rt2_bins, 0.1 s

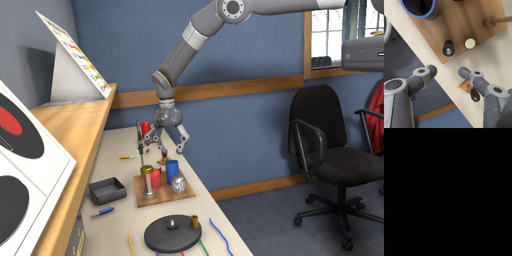R 651 -400 102, 0 0 -100, 93 -37 0, 39, tips 0 -33 176, 30 125 157, 0 30 178, -30 125 157. Base. Camera 587 650 430, -2 -97 -23, -100 4 -8

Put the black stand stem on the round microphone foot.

0 130 132 123 128 128 128 189 128 128 128 128 128 128 128 128 128 128 128 128 128 128 128
